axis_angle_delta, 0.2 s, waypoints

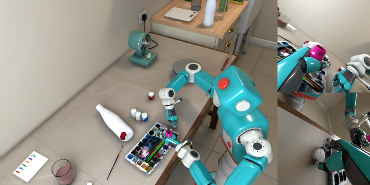R 291 -178 11, 2 0 -100, -9 100 0, 25, tips 10 12 82, 16 48 82, 4 47 83, -6 27 39, -14 27 35. L 344 -85 99, -18 -98 8, -98 17 -7, 0, tips 10 -29 82, 14 -35 77, 3 -22 55, -9 -63 80, -18 -63 71. Camera 547 554 966, -9 -72 -69, -98 19 -7

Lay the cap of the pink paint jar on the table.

right position: 0.0 0.0 0.0; gripper: 0.8; thumb: 0.3 2.5 -0.8; index: -0.1 -1.3 -0.3; middle: 0.0 -1.1 -0.4; ring: 0.0 0.0 0.0; little: 0.0 0.0 0.0
left position: 0.0 0.0 0.0; thumb: 0.4 -2.7 -1.3; index: 0.0 1.0 -0.5; middle: 0.0 0.3 -1.0; ring: 0.0 0.0 0.0; little: 0.0 -0.1 -0.1
